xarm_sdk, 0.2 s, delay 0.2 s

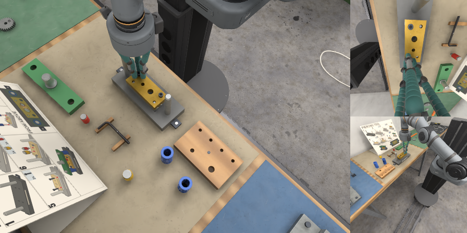R 78 -419 950, 0 1 -100, 69 -72 0, 12. Base. Camera 405 -645 1564, -24 31 -92, 71 70 5
arm.set_servo_cartesian([78.2, -418.6, 949.8, -179.8, -0.4, 43.6])
arm.set_gripper_position(77)
base.move(0.0, 0.0, 0.0)

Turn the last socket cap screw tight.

arm.set_servo_cartesian([78.7, -419.5, 949.1, -179.8, -0.4, 43.0])
arm.set_gripper_position(179)
